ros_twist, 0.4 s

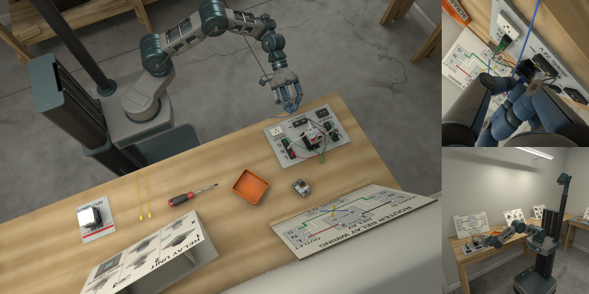R 609 -278 955, -8 -88 -47, 100 -8 -1, 0, tips 0 -9 157, -23 0 98, 0 10 155, 12 0 135. Base. Camera 201 -740 1996, 8 38 -92, 92 -38 -7

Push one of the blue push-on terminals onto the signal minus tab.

twist: {linear: {x: 0.031, y: -0.058, z: -0.036}, angular: {x: 0.00, y: 0.06, z: -0.01}}
gripper: {position: 0.000}
thumb: {thumb_x: 0.000, thumb_y: 0.000, thumb_z: 0.000}
index: {index_x: 0.000, index_y: 0.000, index_z: 0.000}
middle: {middle_x: 0.000, middle_y: 0.000, middle_z: 0.000}
ring: {ring_x: 0.000, ring_y: 0.000, ring_z: 0.000}
cmd_vel: {linear: {x: 0.000, y: 0.000}, angular: {z: 0.000}}
